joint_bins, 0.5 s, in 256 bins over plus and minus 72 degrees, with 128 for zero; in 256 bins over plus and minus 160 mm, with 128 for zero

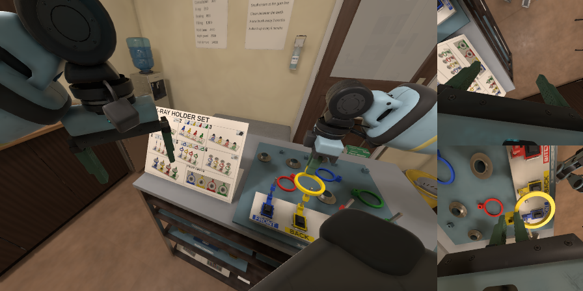R joints 86 91 -45 127 101 -103 -3, 333 -428 1046, 1 0 -100, -64 77 -1, 15. L joints 123 9 -66 91 101 -115 86, 432 5 1161, 0 0 -100, 0 100 0, 110. Torso joints 432. Base. Camera 178 -40 1358, 72 -37 -59, -45 -89 0

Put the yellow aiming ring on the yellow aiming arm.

126 137 127 141 132 136 133 21 128 128 128 128 128 128 128 255 128 128 128 128
